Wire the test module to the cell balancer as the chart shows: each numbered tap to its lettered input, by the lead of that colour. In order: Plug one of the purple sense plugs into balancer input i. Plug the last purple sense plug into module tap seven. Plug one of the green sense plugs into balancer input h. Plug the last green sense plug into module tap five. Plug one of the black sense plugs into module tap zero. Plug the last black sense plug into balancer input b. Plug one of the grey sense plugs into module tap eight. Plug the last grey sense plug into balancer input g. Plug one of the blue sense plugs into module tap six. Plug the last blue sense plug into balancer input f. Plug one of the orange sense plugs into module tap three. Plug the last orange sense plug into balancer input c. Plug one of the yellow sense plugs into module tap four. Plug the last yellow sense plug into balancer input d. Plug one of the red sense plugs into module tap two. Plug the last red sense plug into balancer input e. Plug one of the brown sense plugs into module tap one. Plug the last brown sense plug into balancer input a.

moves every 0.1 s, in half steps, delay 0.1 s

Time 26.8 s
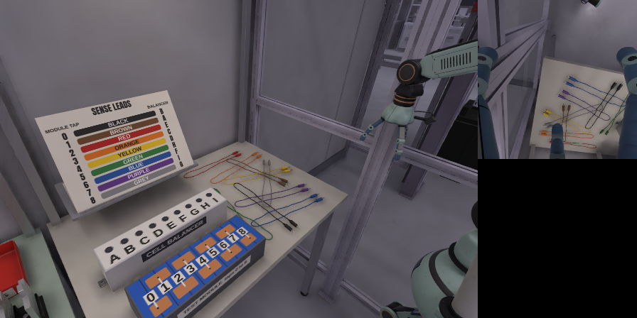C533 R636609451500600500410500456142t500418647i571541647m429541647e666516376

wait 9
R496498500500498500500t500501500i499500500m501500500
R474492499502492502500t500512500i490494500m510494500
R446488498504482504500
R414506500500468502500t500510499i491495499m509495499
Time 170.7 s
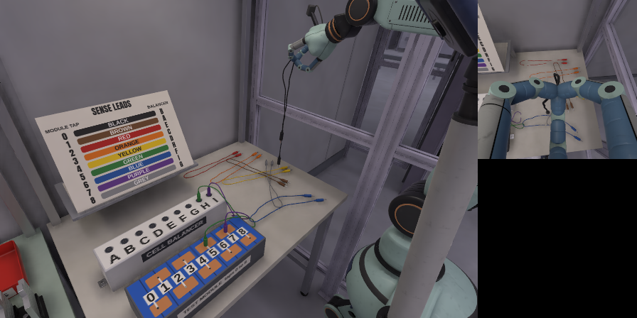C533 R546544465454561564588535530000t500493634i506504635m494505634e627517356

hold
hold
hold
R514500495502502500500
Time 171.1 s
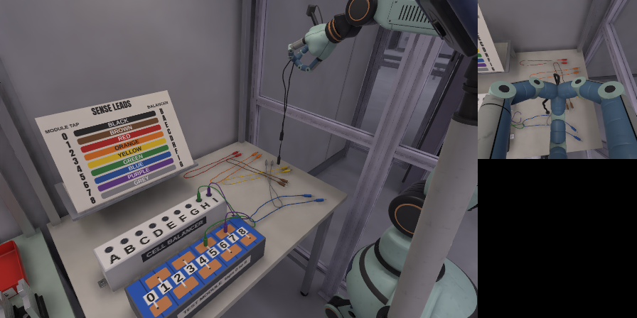C533 R546544465454561564588535530000t500493634i506504635m494505634e627517356

R530502489504502500500
R543506480504504500500
R551508478504506498500
R553514478504508498500
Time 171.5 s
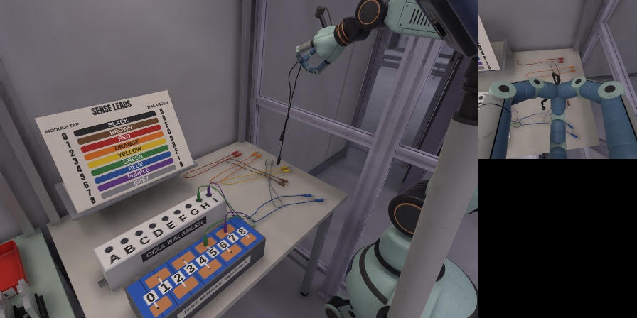C533 R553545462455560567589535529000t500493634i506504635m494505634e630518350

R551522480504508496500
R547530482502508496500
R543536482500508494500
R539542484498506494500
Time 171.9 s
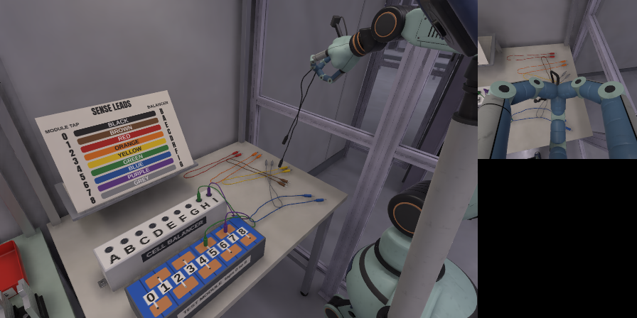C533 R564550457460559570591532525000t500493634i506504635m494505634e633522340

R531546487496504494500
R526552491496504492500
R520556493494502490500
R514560495492500490500
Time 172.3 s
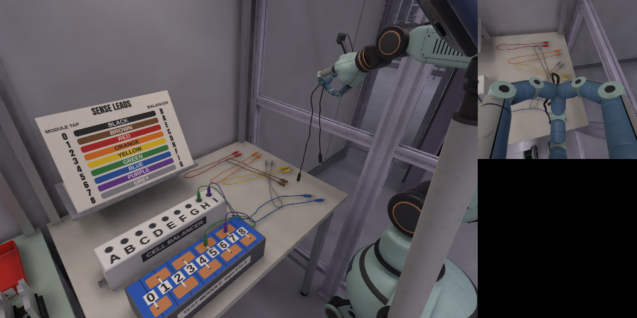C533 R571561455466562570594528521000t500493634i506504635m494505634e634524335

R510566498490500490500
R504570498488498491500
R498574496487496489500
R492576490487494489500
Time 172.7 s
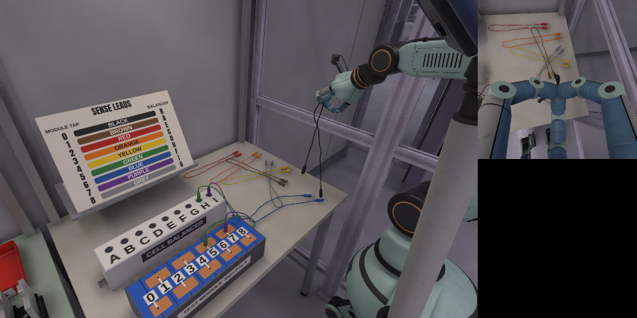C533 R573576454470570564595523520000t500493634i506504635m494505634e633523337

R489576482487490489500
R487576479487488489500
R485578479485488489500
R485578479485488489500
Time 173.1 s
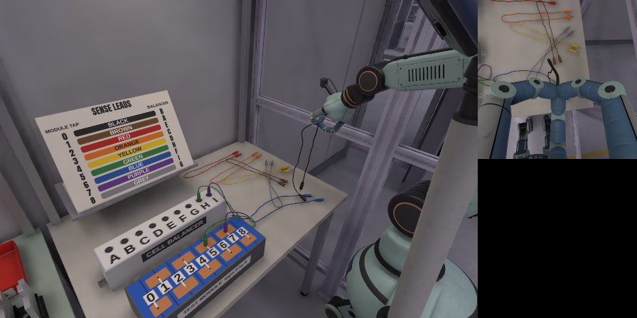C533 R570593450472579555595516525000t500493634i506504635m494505634e632521343

R483578481485488489500
R485580481483490487500
R483580483483488485500
R479580477483484487500
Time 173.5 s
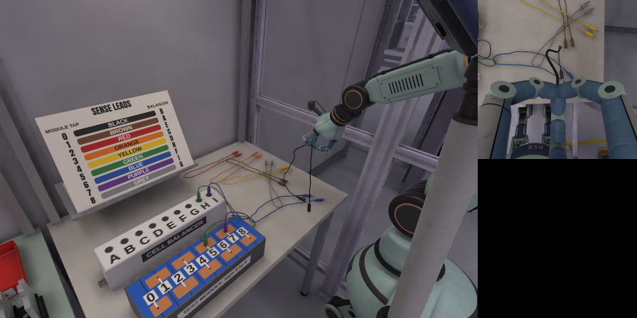C533 R567611445476587543594510532000t500493634i506504635m494505634e628518353

R473576469483482487500
R468572463485480487500
R464574462485480487500
R464574462485478489500
